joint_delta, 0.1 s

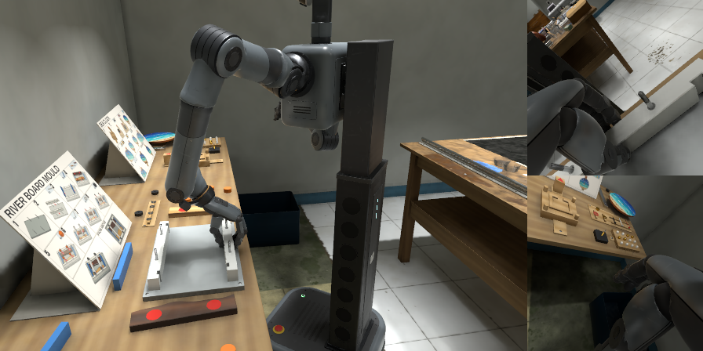R joints 1 -9 35 141 14 -106 -29, 373 -403 196, 0 0 -100, 100 0 0, 96, tips 17 -13 122, 29 106 123, 6 107 125, -18 107 121. L joints 25 112 -96 108 -58 54 11, 121 447 43, -1 1 -100, 81 58 0, 20, tips 17 -27 123, 25 -64 124, 6 -63 125, -14 -62 121. Torso joints 726. Base. Camera -429 1174 590, 48 -80 -36, -86 -51 -2

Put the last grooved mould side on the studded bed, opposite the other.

L500500500501500499501487t500496499i500502499m500501499r500501500 B500500500
